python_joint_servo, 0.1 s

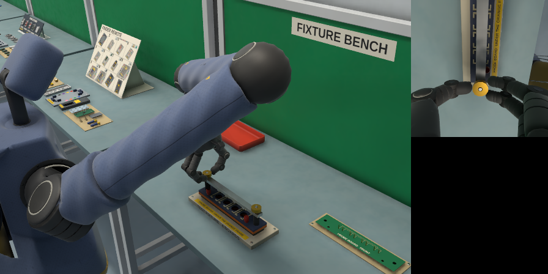R joints 132 30 -114 132 -65 25 5, 546 -84 94, 1 0 -100, -100 -9 -1, 27, tips 0 -25 158, 15 24 160, -15 23 160. Torso joints 465. Base. Camera -38 -1177 927, 41 77 -49, 87 -50 -5
arm.servo_j([2.301, 0.520, -1.997, 2.301, -1.132, 0.434, 0.081])
arm.gripper.move(0.027)
arm.move_thumb(0.000, -0.025, 0.158)
arm.move_index(0.015, 0.024, 0.160)
arm.move_middle(-0.015, 0.023, 0.160)
torso.move(0.465)
base.move(0.000, 0.000, 0.000)

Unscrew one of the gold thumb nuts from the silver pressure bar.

arm.servo_j([2.288, 0.523, -1.982, 2.301, -1.146, 0.433, 0.491])
arm.gripper.move(0.026)
arm.move_middle(-0.015, 0.024, 0.160)
